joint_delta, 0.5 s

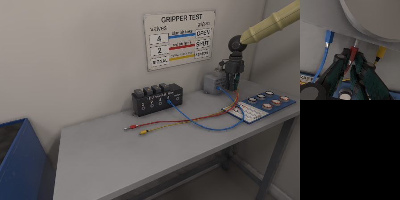R joints 160 41 -5 104 -44 -57 29, 648 -538 938, -2 1 -100, -38 -92 0, 13. Torso joints 516. Base. Camera 378 364 1311, 65 -62 -45, -71 -70 -8

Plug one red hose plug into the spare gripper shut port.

R472502518463507490486487 B500500500
